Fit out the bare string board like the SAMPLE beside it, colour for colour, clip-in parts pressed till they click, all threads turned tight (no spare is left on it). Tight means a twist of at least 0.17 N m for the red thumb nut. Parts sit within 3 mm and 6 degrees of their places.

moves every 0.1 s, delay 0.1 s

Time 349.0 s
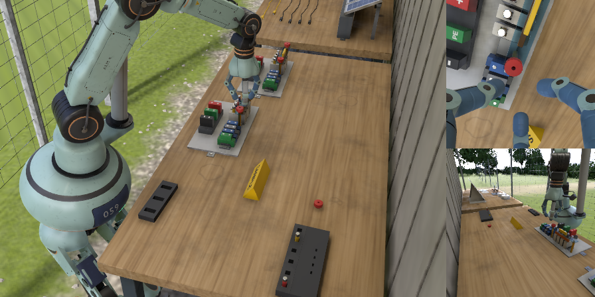C538 R521702572500600500592500460039t500473647i524514647m477514646e449605536

R529513450499481500500
R529514450499479500500
R529515451499478500500
R529515451499476500500
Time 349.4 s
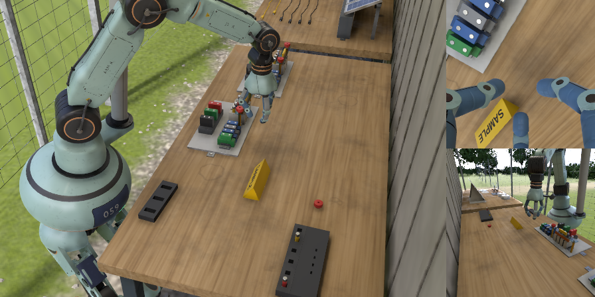C538 R533708550500600500599500489039t500473647i524514647m477514646e456610530

R529515451499475500500
R529515450499475499500
R528514451500476499500
R528514452500476499500
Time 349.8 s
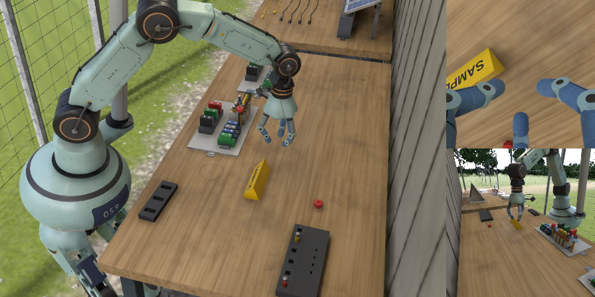C538 R544714531500600500598500522039t500473647i524514647m477514646e465617522

R529515451499477500500
R529515451499479500500
R529515451499481499500
R527513454499484499500
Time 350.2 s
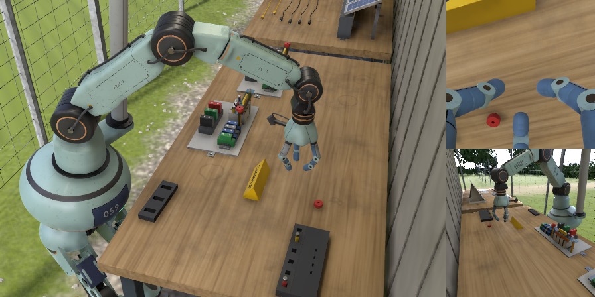C538 R557721506499600500583500556039t500473647i524514647m477514646e476630514

R523512460499489499500
R518510468499493499500
R512506479
R507503489
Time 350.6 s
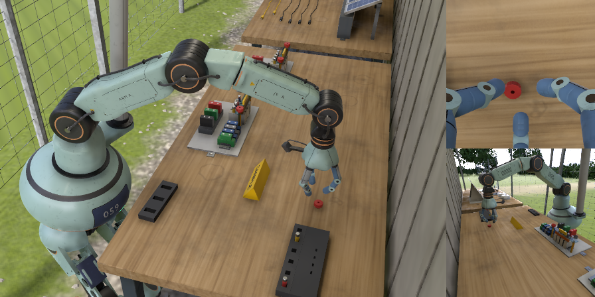C538 R565725493500600500576500565039t500473647i524514647m477514646e482642508

hold
R500500500500500500500
hold
R500500500
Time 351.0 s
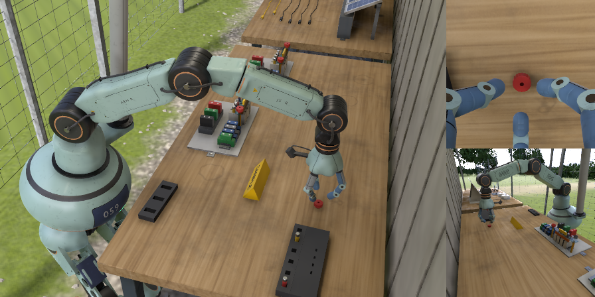C538 R565725491500600500576500565039t500473647i524514647m477514646e482643508

R501503500
R501507500
R501513501
R500519501
R500519501
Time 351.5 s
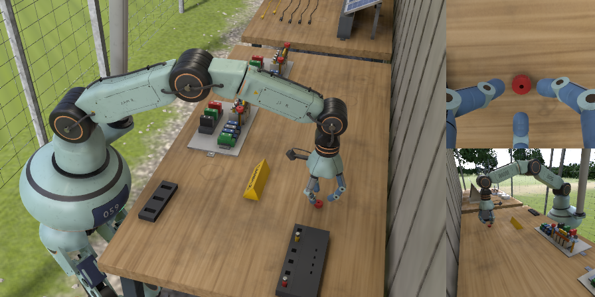C538 R566729491500600500576500565039t500473647i524514647m477514646e483645508

R500514500
R500507500
R500503500
hold
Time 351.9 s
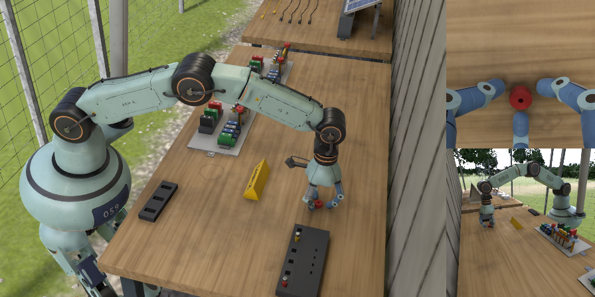C538 R566735491500600500576500565039t500473647i524514647m477514646e484647507

hold
hold
Rt500506500i495497500m503498501
hold
Rt500506500i495497500m504497501
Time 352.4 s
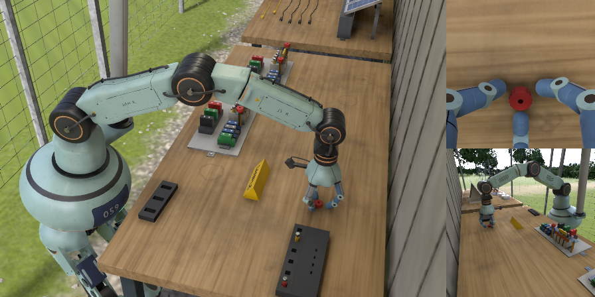C538 R566735491500600500576500565032t500477647i521512647m478513647e484647507

Rt500506500i495497500m505497500
Rt500506500i495497500m506497500
Rt500506500i495497500m506497500
Rt500501499i499499499m503498499
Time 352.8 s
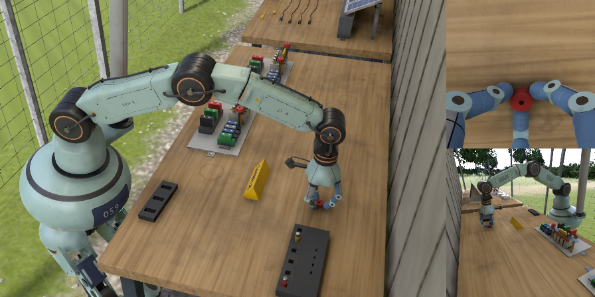C538 R566735491500600500576500565021t500483647i516510648m483510648e484647507

Rt500504497i494496496m506496496
Rt500508495i488493493m511493493
Rt500512495i485491492m514492492
Ri486492493
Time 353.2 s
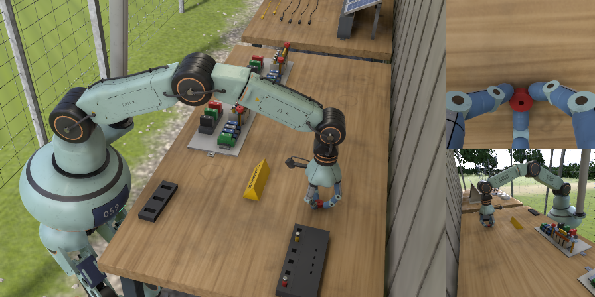C538 R566735491500600500576500565019t500483646i515509646m484509646e484647507

hold
hold
R500498500i486492493m513492493
R500495501
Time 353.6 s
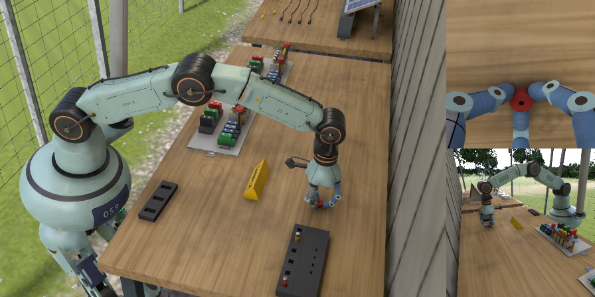C538 R566734491500600500576500565019t500484646i515509646m484509646e484647507

R499492506500499500500
R498489514500496500500
R496487531500488500500
R493488547500478500500
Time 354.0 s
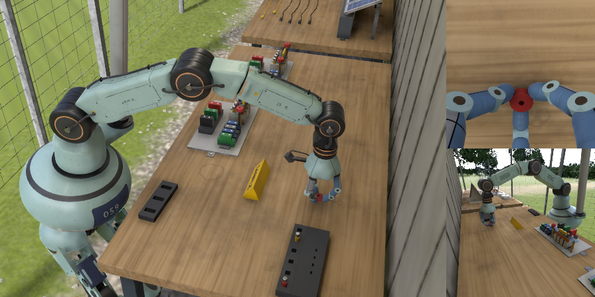C538 R565730498500600500570500571019t500484646i515509646m484509646e483642511

R491488557500470500500
R490489559500466501500
R489490559500461501500
R488490560500457500500
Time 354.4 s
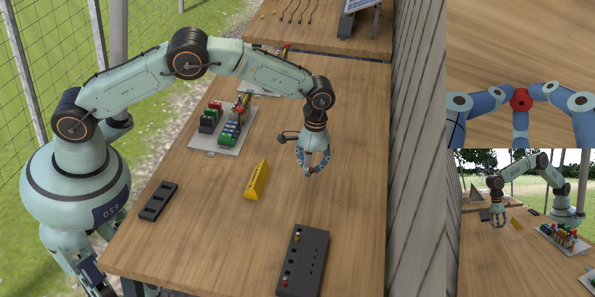C538 R561725527500600500518500598019t500484646i515509646m484509646e479634522

R487490559500455500500
R486490558500454500500
R485490557500453500500
R484490556500452501500
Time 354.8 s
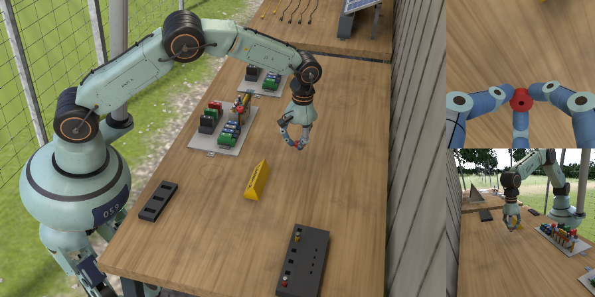C538 R556721549500600499458501591019t500484646i515509646m484509646e475628533

R482490555500452501500
R480491555500453500500
R478491555501454500500
R476490556501454500500
